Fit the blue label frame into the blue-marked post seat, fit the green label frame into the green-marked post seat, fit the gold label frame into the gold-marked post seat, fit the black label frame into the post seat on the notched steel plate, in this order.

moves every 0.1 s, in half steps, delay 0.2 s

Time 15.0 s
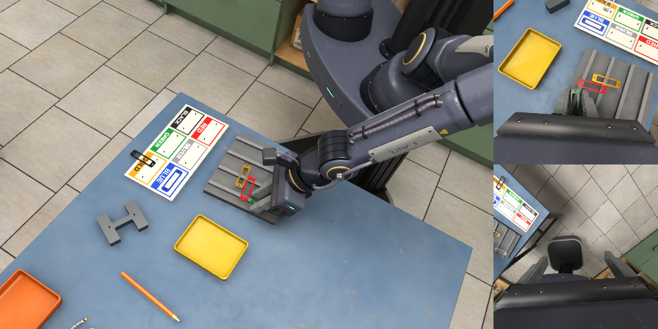C555 R498633476500600500467500595110e555561528 L527696362450587506511500599023e607585354

hold
hold
hold
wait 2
L502494501
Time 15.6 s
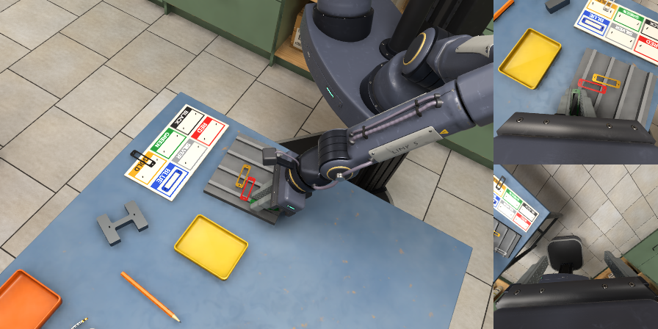C555 R498633476500600500467500595110e555561528 L528696362450587506511500599016e607585354

L502488501
L502480501
L502476501
L502480501
hold
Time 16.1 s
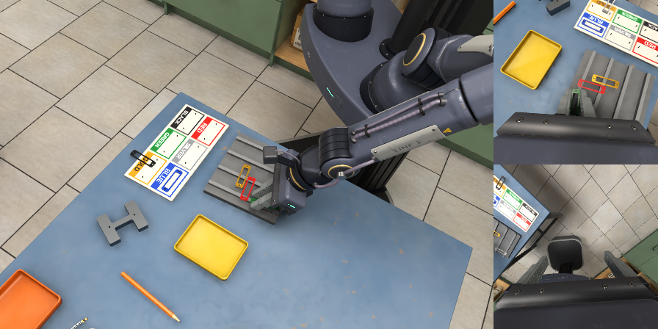C555 R498633476500600500467500595110e555561528 L528693362450587506511500599016e609584355

hold
hold
L493498507500496500500
L482498512500490500500
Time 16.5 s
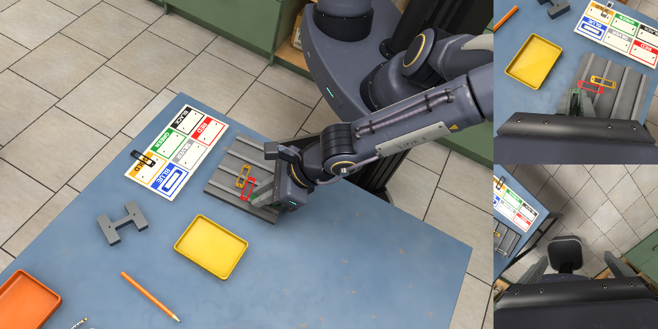C555 R498633476500600500467500595110e555561528 L528691362450587506511500599016e610583355

L473496517497484500500
L470496521497480500500
L469494522500480500500
L470496521500480500500
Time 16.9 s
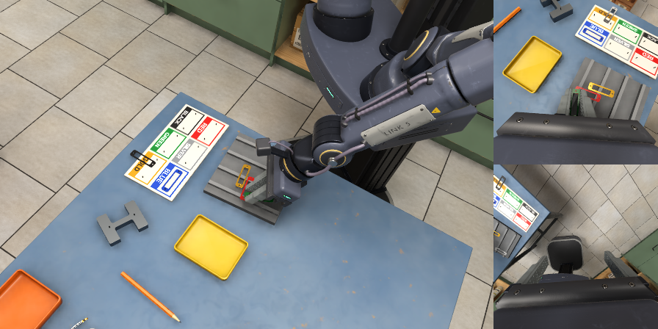C555 R498633476500600500467500595110e555561528 L523691365450586500501500600016e598577363

L470498521500482500500
L469496522500482500500
L469496520500480500500
L460494525500474500500
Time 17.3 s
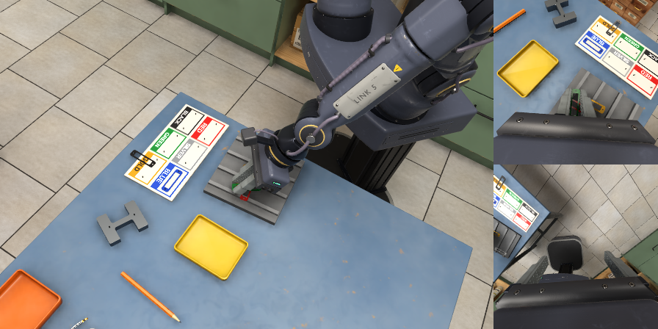C555 R498633476500600500467500595110e555561528 L516691370450587494488499599016e583572378

L451496531498468499500
L444494536497464500500
L440494539497464500500
L443494538499464502500
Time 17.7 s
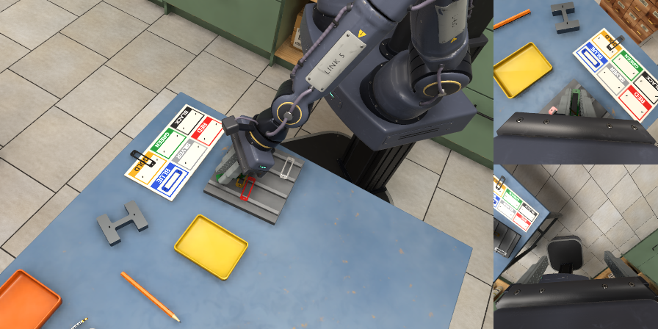C555 R498633476500600500467500595110e556561528 L506691376453587483466500594016e569571400

L446496538500464500500
L446496538500464500500
L445496539500464500500
L447498536499464502500
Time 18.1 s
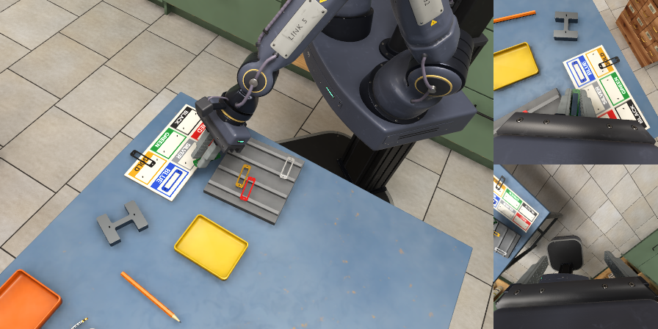C555 R498633476500600500467500595110e556561528 L494690384459587471442500582016e560575419

L447500536500464500500
L454506533500464500500
L461512526500466500500
L473520520499470502500
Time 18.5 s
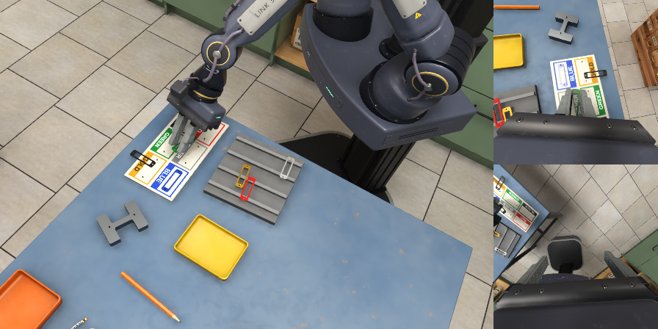C555 R498633476500600500467500595110e556561528 L483690391468587461423500564016e554583431

L483524513499474502500
L495524507500480500500
L499518502502488501500
L502508497502494501500
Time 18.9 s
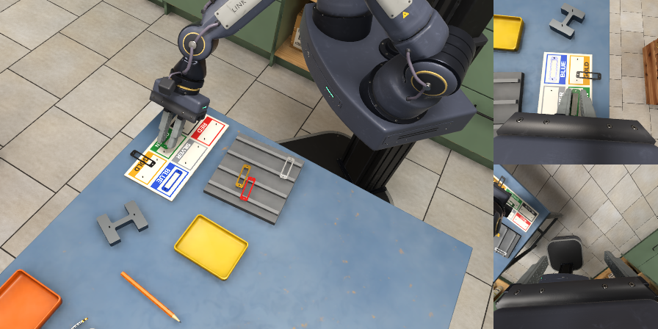C555 R498633476500600500467500595110e556561528 L479695394476586455412501548016e548592439

hold
L503500500
hold
hold
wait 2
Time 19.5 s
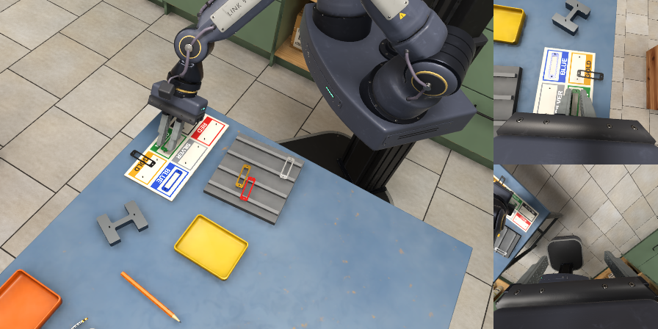C555 R498633476500600500467500595110e556561528 L479696394477587455411500545016e547593439

hold
hold
L502498497
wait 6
L502500501
L502502501
L502506501
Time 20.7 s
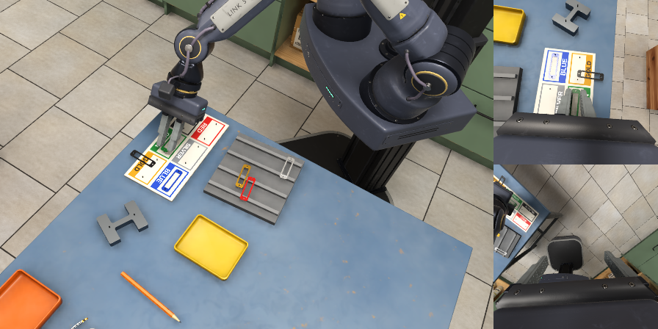C555 R498633476500600500467500595110e556561528 L479696394477587455411500545016e547593439

L500506500
L500506500
L503506500
L503504500
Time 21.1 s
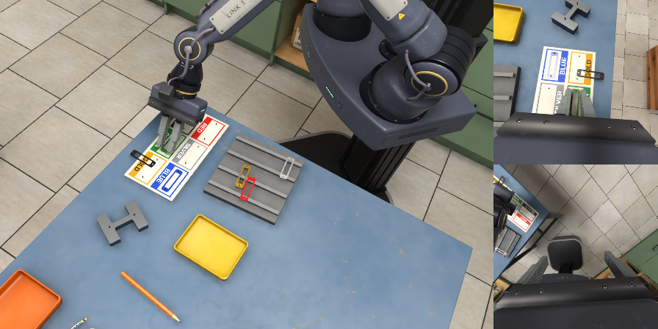C555 R498633476500600500467500595110e556561528 L479698394477587455411500545016e547594439

hold
hold
L503498500500500500510
L503498500500500500507
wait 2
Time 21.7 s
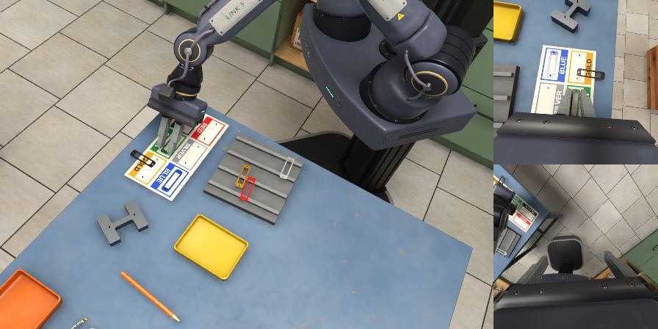C555 R498633476500600500467500595110e556561528 L479699394477587455411500545016e547594439

hold
hold
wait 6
L501482498500502500500
L498466499500506500500
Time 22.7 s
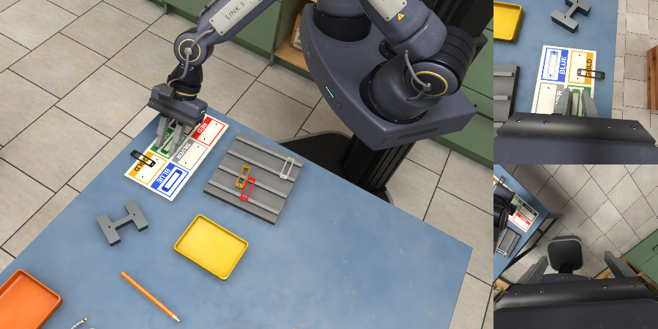C555 R498633476500600500467500595110e556561528 L479699394477587455411500545023e547594439

L494460498499518502500
L490464497500530500500
L486472495500536500500
L485480494500536500500
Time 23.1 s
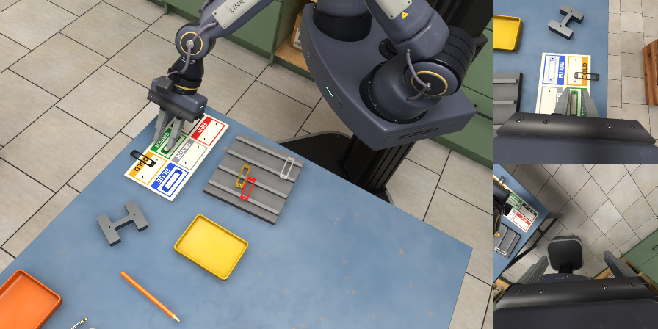C555 R498633476500600500467500595110e556561528 L477691394472586458417500556023e550588435

L485486494500536500500
L483488496500538500500
L486494495500538500500
L488496496500538500500
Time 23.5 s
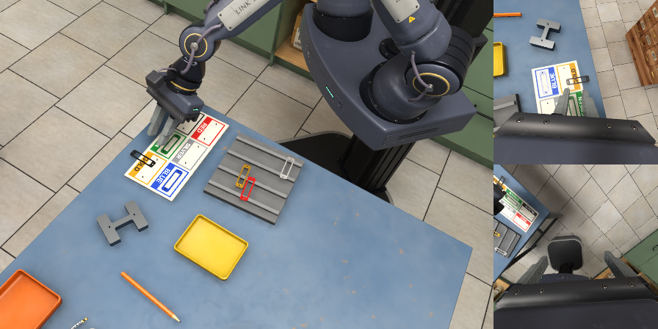C555 R498633476500600500467500595110e556561528 L473688393462586467435500576023e552584426

L487496498500536500500
L487496498502536501500
L485496497502538501500
L488498496500538500500
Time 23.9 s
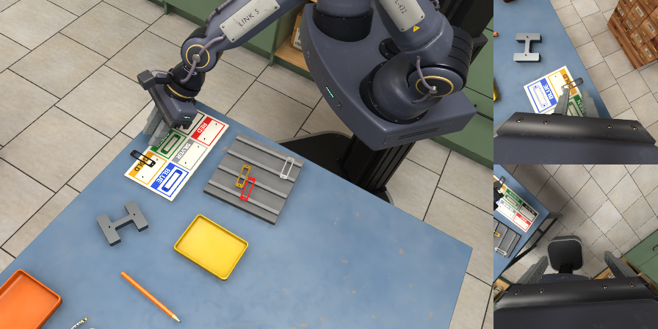C555 R498633476500600500467500595110e556561528 L470688393455587478457501590023e553582413

L487498498500538500500
L488500499500538500500
L488500496500536500500
L490500497502536501500
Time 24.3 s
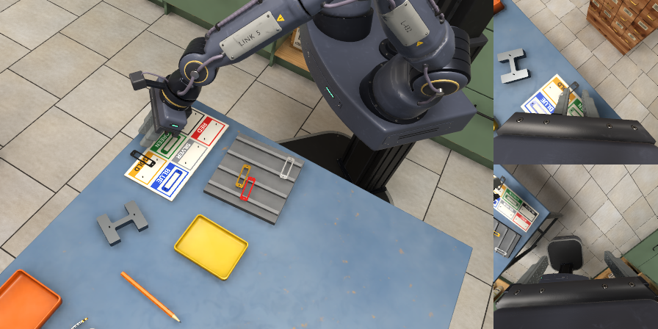C555 R498633476500600500467500595110e556561528 L467688392451587491484501599023e554584398

L488502499502538501500
L490502497500538500500
L491504499500538500500
L491504499500538500500
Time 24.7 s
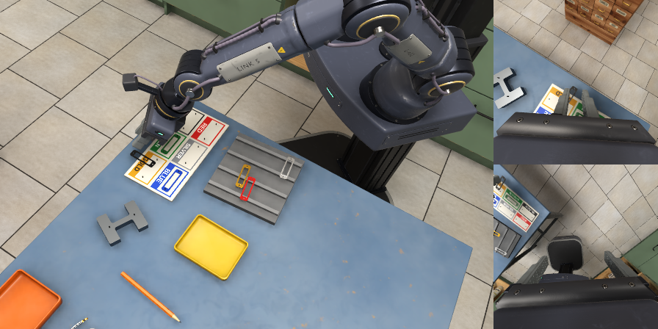C555 R498633476500600500467500595110e556561528 L464689392450587505511501599023e556590382

L491506499500536500500
L490510500502536501500
L493514500502532501500
L497516500500528500500
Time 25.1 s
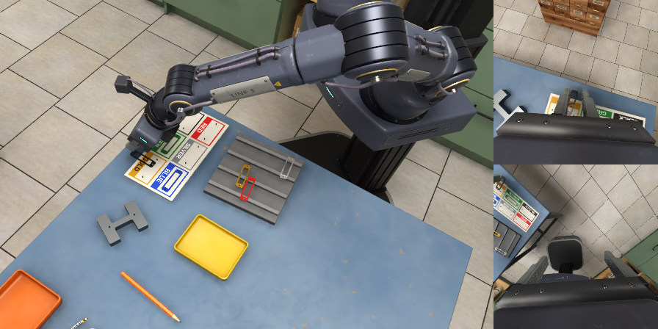C555 R498633476500600500467500595110e556561528 L462690391453587518537500593023e556599371

L499516502500520500500
L502514501500512500500
hold
hold
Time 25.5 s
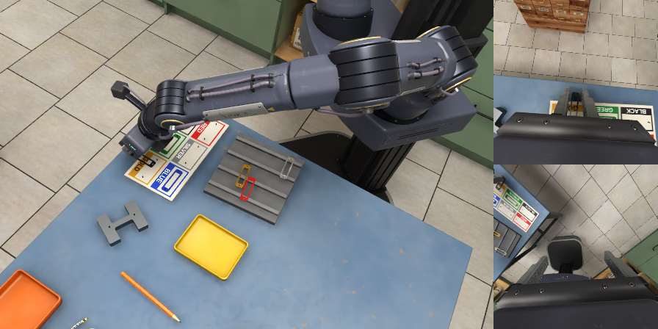C555 R498633476500600500467500595110e556561528 L461694391457587525551500586023e556606366

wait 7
L500500503
hold
hold
hold
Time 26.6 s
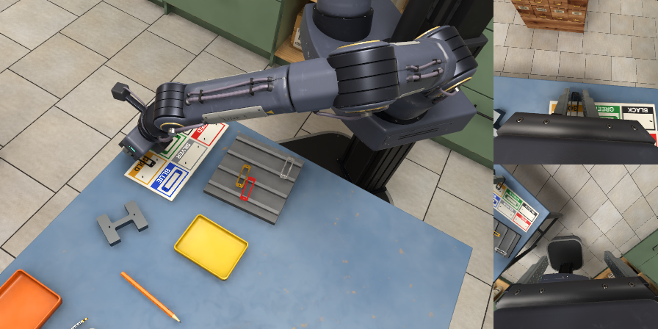C555 R498633476500600500467500595110e556561528 L461694391457587525551500586023e555607366

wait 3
L502508501
L503520500
L503524500
L501516498
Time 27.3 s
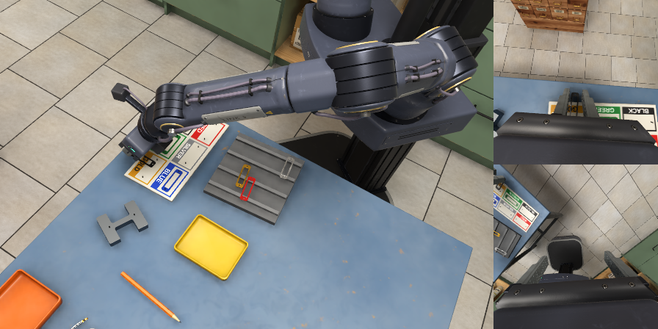C555 R498633476500600500467500595110e556561528 L462696391457587525551500586023e555608366

L502508501
hold
hold
hold
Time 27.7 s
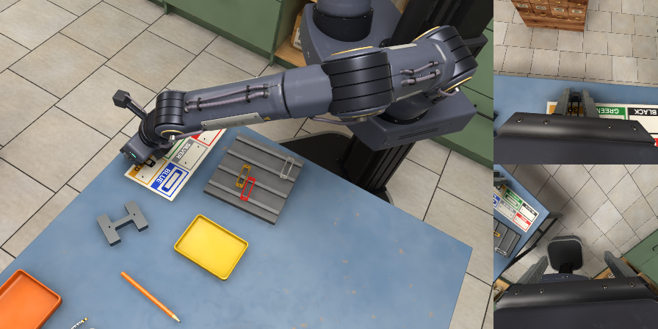C555 R498633476500600500467500595110e556561528 L462699391457587525551500586023e554609366

L502498501500502500490
hold
hold
hold
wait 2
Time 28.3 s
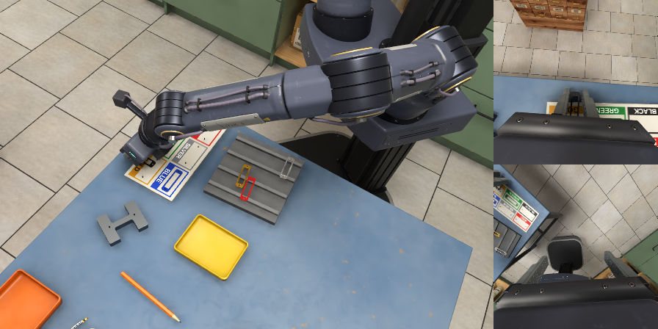C555 R498633476500600500467500595110e556561528 L462699391457587526552500586017e554610366

L502494501
L502486501
L502478501
L502476501
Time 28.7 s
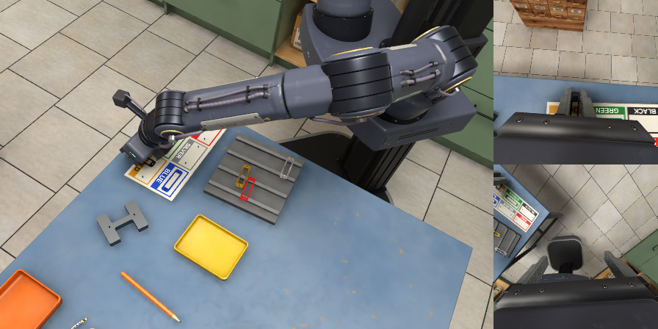C555 R498633476500600500467500595110e556561528 L461698391457587526552500586016e555609366

L502480501
hold
hold
hold
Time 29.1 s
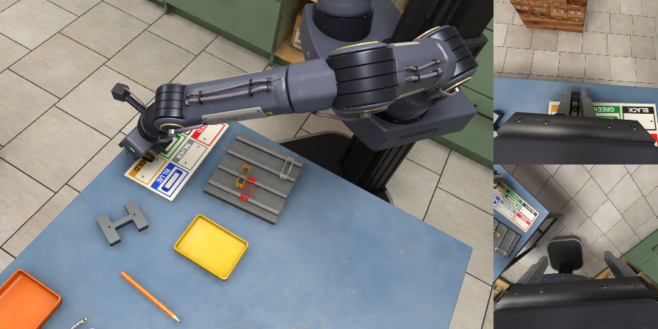C555 R498633476500600500467500595110e556561528 L461694391457587526552500586016e556607366

L504486498499496502500
L508474496499492502500
L519472494500480500500
L530480489500470500500
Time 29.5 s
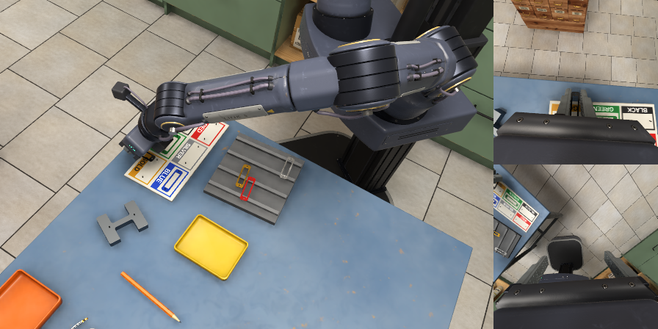C555 R498633476500600500467500595110e556561528 L462692391456587524549501587016e557604367

L535488486500464500500
L536492484500464500500
L536496484500462500500
L538498485500462500500
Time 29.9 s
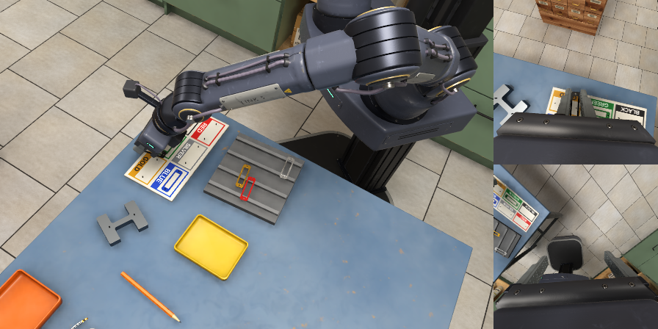C555 R498633476500600500467500595110e556561528 L468689388451586513527500596016e561593372

L538498485500462500500
L539498483500462500500
L539498483500462500500
L540498485500462500500
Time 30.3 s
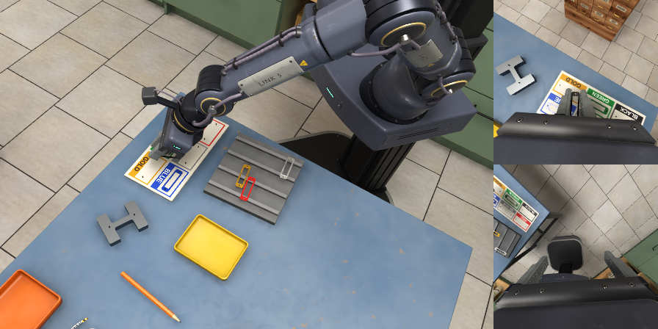C555 R498633476500600500467500595110e556561528 L476689385450586500500500600016e562583383

L539498483498462499500
L539498483498462499500
L540498485500462500500
L540498485500462500500
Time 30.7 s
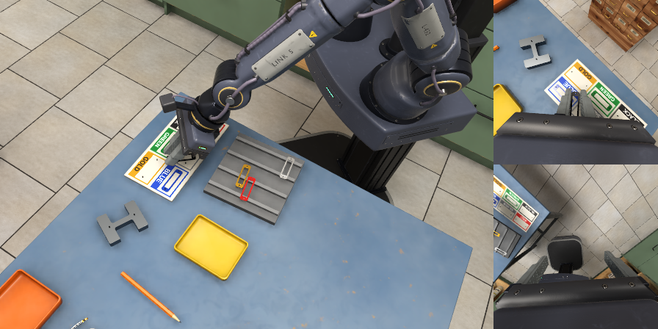C555 R498633476500600500467500595110e556561528 L484689381452586486473500596016e561577398

L542500483500462500500
L542500483500462500500
L542500483500462500500
L542500486498462499500
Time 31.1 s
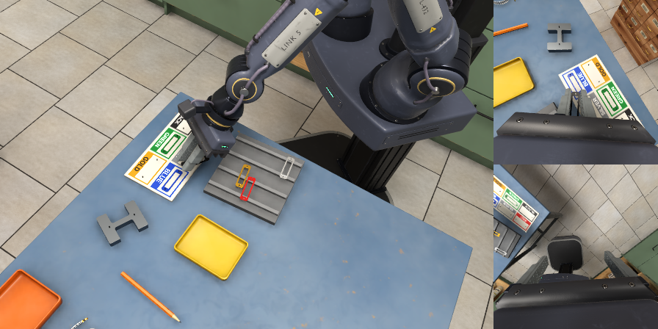C555 R498633476500600500467500595110e556561528 L492689377457586474448500585016e560575411

L539500486498462499500
L539502486500462500500
L538504485500464500500
L537508487500464500500e490514535
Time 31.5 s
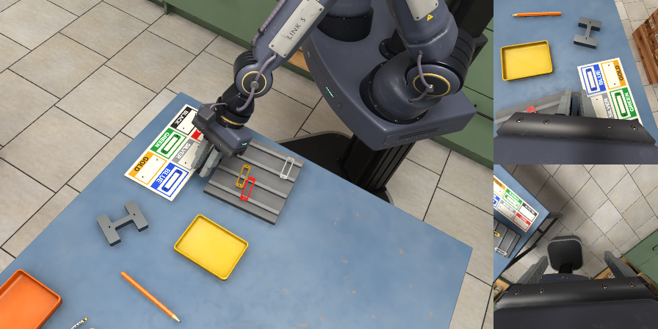C555 R498633476500600500467500595110e556561528 L500689374466586463426500568016e559576423

L531512490500466500500
L525516493500472500500
L515516496500480500500
L510514497500488500500
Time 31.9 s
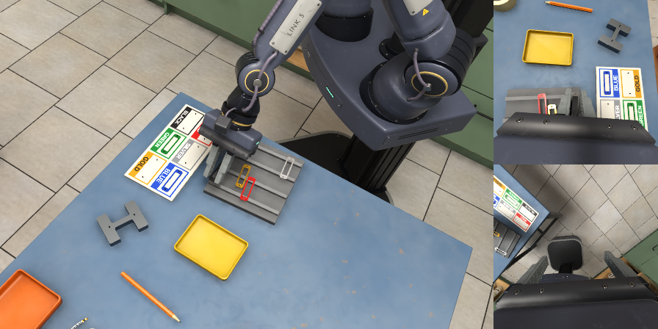C555 R498633476500600500467500595110e556561528 L506692372476586456412500548016e557580430

L503508500500494500500
hold
hold
hold
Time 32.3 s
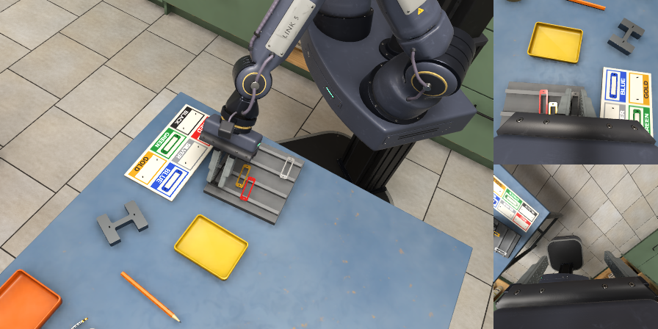C555 R498633476500600500467500595110e556561528 L507694372478586455410500543016e555582432

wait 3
L501504498
L501508498500498500500
L500508500
L500502500
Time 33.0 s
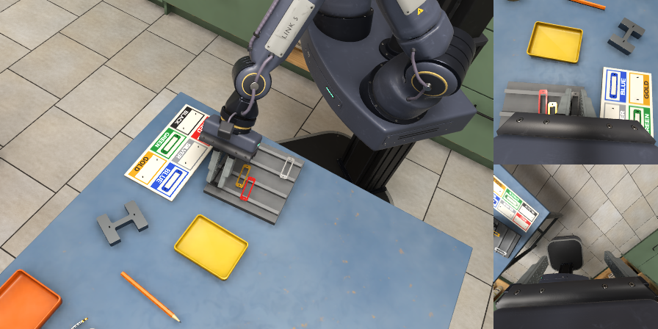C555 R498633476500600500467500595110e556561528 L507695372479586454409500542016e554583432

hold
hold
hold
L502498501500500500507
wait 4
